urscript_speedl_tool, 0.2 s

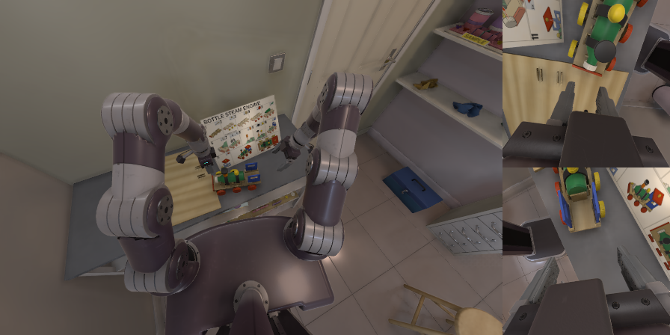R 125 669 449, -48 87 -8, -17 -1 99, 94. L -192 655 400, 1 100 0, 35 0 -94, 36. Base. Camera 838, 0 85 52, 100 0 0

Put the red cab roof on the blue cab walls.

speedl(in_tool([0.000, 0.000, 0.000, 0.00, 0.00, 0.00]), a=5) # right
rq_move(0) # right
speedl(in_tool([-0.212, -0.090, 0.001, 0.00, 0.00, -0.23]), a=5) # left
rq_move(157) # left
set_base([0.000, 0.000, 0.00])
